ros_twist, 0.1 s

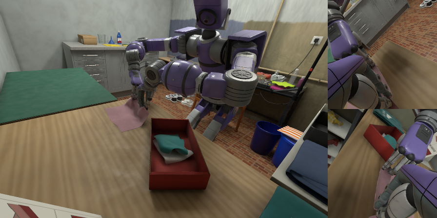R 440 -131 68, 8 -1 -100, 24 97 1, 0, tips 12 37 124, 21 49 125, 3 49 125, -13 47 122. L 450 -17 69, 7 -1 -100, 17 99 0, 0, tips 16 -37 125, 23 -50 126, 4 -50 125, -13 -47 122. Base. Camera 792 568 406, -55 -70 -46, -81 58 8

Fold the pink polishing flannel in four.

right_twist: {linear: {x: -0.070, y: 0.008, z: -0.054}, angular: {x: 0.00, y: 0.07, z: 0.04}}
right_gripper: {position: 0.000}
right_thumb: {thumb_x: 0.000, thumb_y: 0.000, thumb_z: 0.000}
right_index: {index_x: 0.000, index_y: 0.000, index_z: 0.000}
right_middle: {middle_x: 0.000, middle_y: 0.000, middle_z: 0.000}
right_ring: {ring_x: 0.000, ring_y: 0.000, ring_z: 0.000}
left_twist: {linear: {x: -0.065, y: 0.004, z: -0.054}, angular: {x: 0.01, y: 0.07, z: 0.00}}
left_gripper: {position: 0.000}
left_thumb: {thumb_x: 0.000, thumb_y: 0.000, thumb_z: 0.000}
left_index: {index_x: 0.000, index_y: 0.000, index_z: 0.000}
left_middle: {middle_x: 0.000, middle_y: 0.000, middle_z: 0.000}
left_ring: {ring_x: 0.000, ring_y: 0.000, ring_z: 0.000}
cmd_vel: {linear: {x: 0.000, y: 0.000}, angular: {z: 0.00}}
